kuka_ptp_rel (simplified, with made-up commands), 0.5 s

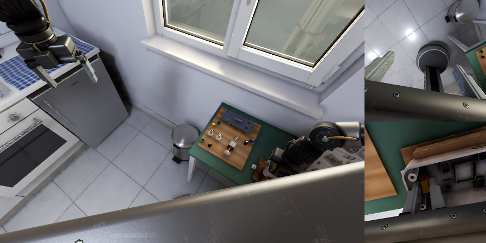R joints 53 79 -106 119 -44 -29 -17, 245 -469 99, 0 0 -100, -70 -71 0, 17. L joints 127 29 -120 100 -74 30 157, 531 252 481, 0 0 -100, 0 -100 0, 110. Torso joints 896. Base. Camera 119 -13 799, 54 -10 -84, -18 -98 0

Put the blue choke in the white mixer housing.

R: PTP_REL {A1 0.55, A2 0.45, A3 0.32, A4 0.99, A5 -1.14, A6 -0.07, A7 0.78}
R: GRIP(31.7)
L: PTP_REL {A1 0.00, A2 0.06, A3 -0.01, A4 0.04, A5 0.01, A6 -0.02, A7 -0.01}
